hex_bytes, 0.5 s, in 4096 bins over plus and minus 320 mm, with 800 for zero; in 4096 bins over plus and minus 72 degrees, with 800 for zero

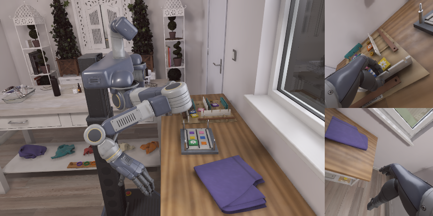R -124 555 603, 0 100 0, 96 0 -27, 96, tips 15 -12 123, 21 106 124, 4 106 125, -13 107 122, -28 104 102. L 153 702 1549, 0 100 0, -100 0 1, 16, tips 15 -31 125, 24 -62 125, 6 -63 125, -10 -40 67, -21 -39 60. Base. Camera 755, -2 40 92, 100 5 0

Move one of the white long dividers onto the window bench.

8008008008008008000008008008008008008008008008008008008008008008007FD7FE80C800800800F027FF7DA80080082180080081E7FE800800800800800800800800800
